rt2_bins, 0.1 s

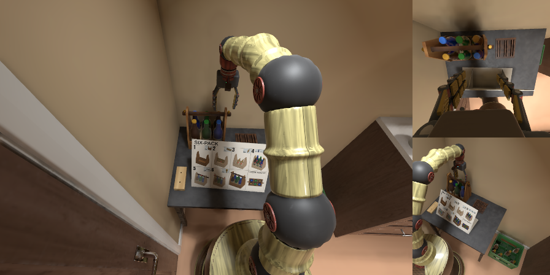R 680 -28 1164, -1 0 -100, -20 -98 0, 80. Base. Camera 51 179 1763, 60 -11 -80, -18 -98 0

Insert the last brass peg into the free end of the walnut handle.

0 128 129 128 127 128 128 24 128 128 128
